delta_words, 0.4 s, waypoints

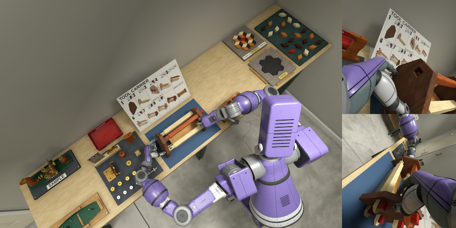R 99 1219 430, -31 86 41, -81 -1 -58, 13, tips 15 35 124, 22 62 123, 4 63 122, -10 40 66. L -156 1265 297, 76 39 52, 56 1 -83, 57, tips 15 2 124, 18 -95 127, 6 -44 64, -10 -41 58. Base. Camera 1349, -7 93 36, 100 8 0

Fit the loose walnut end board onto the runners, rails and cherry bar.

R right 1 down 7 away 2 tipright 1 close 13t504527488i499487495m501487494r500500500 L left 4 down 1 tipaway 0 close 15t501495502i501507501m500500500r500500499 B500500500
